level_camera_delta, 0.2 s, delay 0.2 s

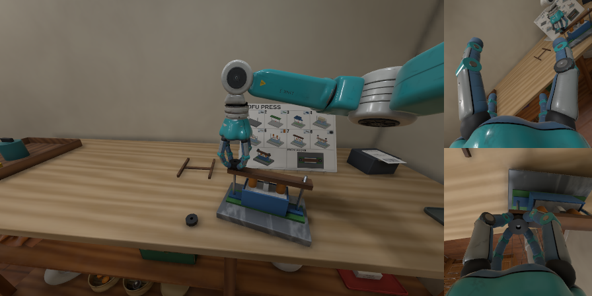R 37 207 367, 1 100 -1, 50 -2 -87, 27, tips 0 -19 123, 20 0 123, 0 21 123, -21 0 123. L -411 -29 -30, 38 7 92, 93 -5 -38, 126, tips 0 73 123, 73 0 123, 0 -73 123, -73 0 123. Base. Head -31 24. Camera 360, 0 41 91, 100 0 0

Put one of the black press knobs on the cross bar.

R502501500500605500485t500513494i482499491m500481491r518499492 L500500500 B500500500
